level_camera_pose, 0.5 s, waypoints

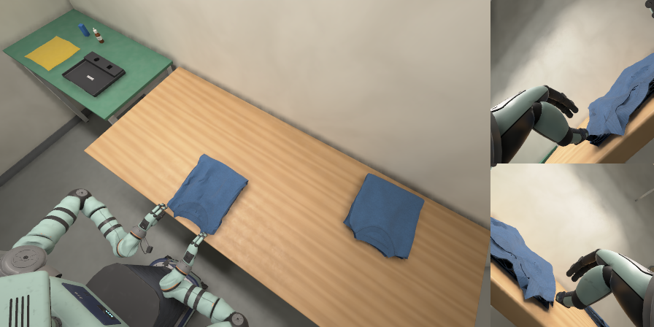R -174 990 114, 44 60 67, 33 -80 50, 30, tips 13 18 105, 17 60 105, 3 61 105. L -359 990 232, 45 60 66, -34 80 -50, 30, tips 13 -18 105, 18 -60 106, 4 -61 105. Base. Camera 1048, 1 90 43, 100 -1 0
R456747278544560567533420550030t500500500i500500500m500500500 L410747308545560566466580450030t500500500i500500500m500500500 B500500500

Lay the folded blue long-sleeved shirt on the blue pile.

R455742277544560567533420550030i501501500 L409742306545560566467580450030t500501500m500500501
